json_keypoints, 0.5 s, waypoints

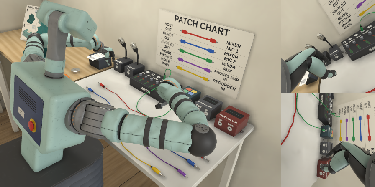R 555 -267 922, 33 -45 -83, 81 59 0, 15, tips 12 20 104, 13 58 105, 5 37 63. L 575 302 947, 18 -8 -98, -95 -28 -15, 15, tips 13 -20 105, 13 -59 106, 6 -36 62. Base. Camera -219 -752 1554, 60 60 -53, 72 -69 3
{"right": {"points": [515.1, -213.4, 1021.7, 540.6, -277.7, 922.1, 569.1, -257.0, 922.2], "thumb": [12.5, 19.7, 104.0], "index": [12.5, 58.5, 105.3], "middle": [5.4, 36.7, 62.5]}, "left": {"points": [553.3, 311.8, 1065.1, 558.4, 297.4, 944.8, 591.4, 307.2, 950.1], "thumb": [13.1, -20.0, 104.9], "index": [13.0, -58.7, 105.6], "middle": [5.7, -36.1, 62.0]}, "base": [0.0, 0.0, 0.000]}

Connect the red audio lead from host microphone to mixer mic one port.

{"right": {"points": [494.2, -291.2, 1007.9, 496.0, -360.8, 908.6, 529.5, -351.0, 908.5], "thumb": [12.6, 19.5, 104.0], "index": [12.5, 58.6, 105.3], "middle": [5.4, 36.8, 62.0]}, "left": {"points": [533.9, 326.1, 1022.8, 525.7, 360.6, 906.9, 559.7, 364.6, 910.8], "thumb": [13.2, -19.9, 105.0], "index": [12.9, -58.7, 105.6], "middle": [5.7, -36.1, 62.1]}, "base": [0.2, -0.1, 0.000]}
